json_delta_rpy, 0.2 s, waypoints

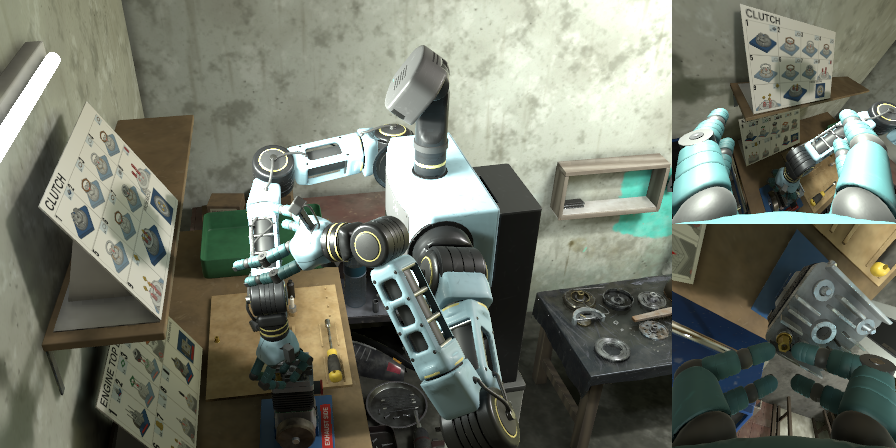R 376 96 206, -5 8 -100, -86 -50 0, 13, tips 19 -15 109, 19 14 109, -19 14 109, -19 -14 109. L 385 204 640, 74 -59 -32, -54 -81 24, 112, tips 19 66 131, 19 -66 131, -19 -66 131, -19 66 131. Base. Camera 399 1167 1305, -11 -83 -55, -99 16 -3

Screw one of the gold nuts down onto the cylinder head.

{"right": {"position": {"x": -1.3, "y": -1.0, "z": 0.3}, "rotation": {"roll": 0.1, "pitch": -0.1, "yaw": 5.5}, "grip": 0.11, "thumb": {"thumb_x": 0.0, "thumb_y": 0.0, "thumb_z": -0.1}, "index": {"index_x": 0.0, "index_y": -0.1, "index_z": 0.0}, "middle": {"middle_x": 0.0, "middle_y": -0.3, "middle_z": -0.4}, "ring": {"ring_x": 0.0, "ring_y": 0.3, "ring_z": -0.4}}, "left": {"position": {"x": 0.0, "y": -0.4, "z": -0.3}, "rotation": {"roll": 0.1, "pitch": 0.0, "yaw": 0.0}}, "base": {"forward": -0.2, "left": -0.3, "turn_left": 0.0}}
